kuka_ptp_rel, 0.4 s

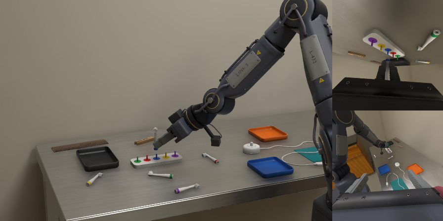R joints -4 -9 -3 120 47 61 90, 350 -83 298, 22 86 -45, 94 -32 -13, 110. L joints -24 44 -64 111 7 -12 24, 507 485 64, 52 57 -64, -75 67 -1, 10. Torso joints 488. Camera -788 971 610, 89 -35 -31, -36 -93 1

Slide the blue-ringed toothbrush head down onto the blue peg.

L: PTP_REL {A1 -0.26, A2 0.46, A3 -0.23, A4 0.20, A5 0.15, A6 -0.39, A7 -0.08}
L: GRIP(0.0)
